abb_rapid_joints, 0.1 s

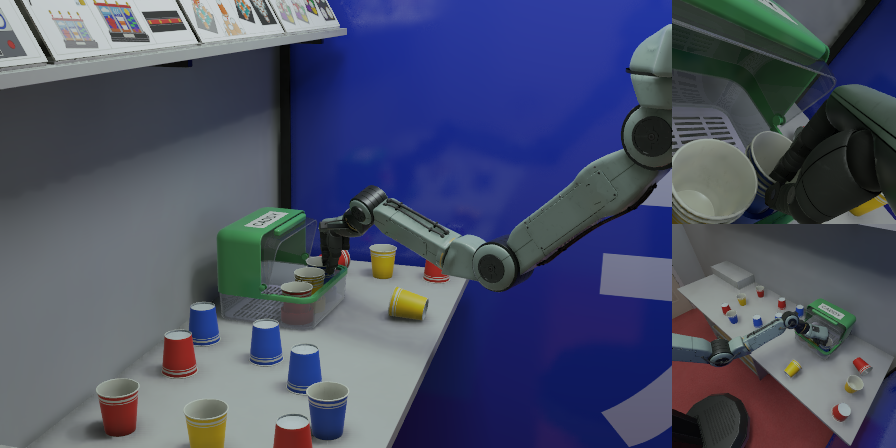R joints 10 39 68 -24 -61 34, 852 -196 102, 24 -13 -96, 74 -62 26, 0, tips 19 43 149, 23 59 149, 8 54 76, -13 52 67. Torso joints 652. Base. Camera -158 1530 742, 48 -84 -26, -87 -50 1
MoveAbsJ [9.7,39.3,67.9,-24.4,-60.6,33.9], vmax, fine, tool0;
g_MoveTo 0.0;
Set_thumb [19.0,43.0,148.8];
Set_index [23.3,58.8,149.3];
Set_middle [8.4,54.0,75.9];
Set_ring [-13.4,51.7,66.9];
Set_torso [651.6];
Set_base [0.0,0.0,0.0];

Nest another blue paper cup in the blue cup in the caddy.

MoveAbsJ [9.8,39.4,67.9,-24.4,-60.6,33.8], vmax, fine, tool0;
Set_thumb [20.0,43.1,148.8];
Set_index [23.0,61.1,150.3];
Set_middle [8.4,53.6,76.2];
Set_ring [-13.3,51.8,66.8];
